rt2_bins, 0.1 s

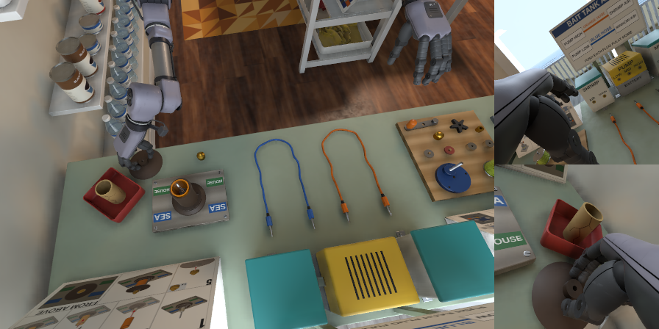R 369 -456 31, 0 0 -100, 49 -87 0, 34, tips 15 22 124, 23 72 126, 5 71 125, -11 40 66, -27 38 60. L 395 265 267, 38 -9 -92, -92 -2 -38, 96, tips 15 12 123, 26 -105 124, 5 -106 125, -16 -106 122, -40 -102 103. Base. Camera 779 -176 740, -42 5 -91, 19 98 -4

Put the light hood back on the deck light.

0 128 128 128 128 128 128 189 128 128 128 128 127 128 128 128 128 128 128 128 128 128 128 128 128 128 128 128 128 0 128 128 128 128 128 128 128 128 128 128 128 128 128 128 128 128 128 128
